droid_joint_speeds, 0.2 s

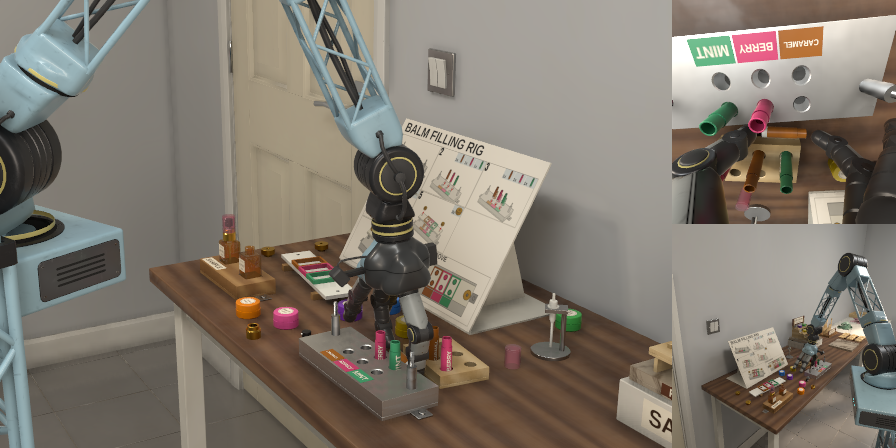R joints 62 35 13 122 -17 20 -96, 424 -432 828, 8 -4 -100, 50 87 0, 74, tips 0 -50 176, 30 125 157, 0 48 178, -30 124 157. Torso joints 482. Base. Camera -732 -1222 1452, 75 59 -30, 62 -79 0

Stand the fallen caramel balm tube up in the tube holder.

[-0.02, 0.04, -0.02, -0.01, -0.01, -0.03, 0.01, 0.51, 0.000, 0.000, 0.000, 0.000, 0.000, 0.000, 0.000, 0.000, 0.000, 0.000, 0.000, 0.000, 0.000, 0.000, 0.000, 0.00]
